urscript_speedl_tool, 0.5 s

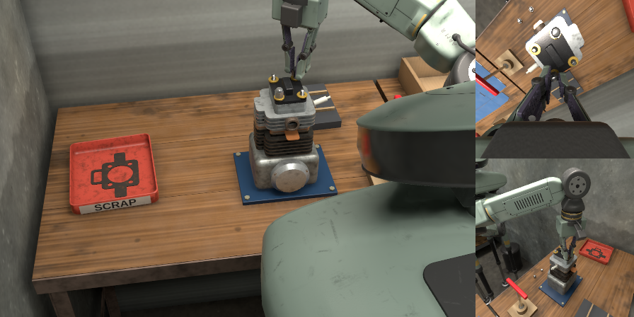R 98 598 935, -1 100 0, -88 0 47, 13. Base. Camera 846, -1 66 75, 100 2 0

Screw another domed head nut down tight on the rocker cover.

speedl(in_tool([0.002, -0.004, 0.000, 0.01, -0.01, 2.05]), a=5)
rq_move(239)
set_base([0.000, 0.000, 0.000])
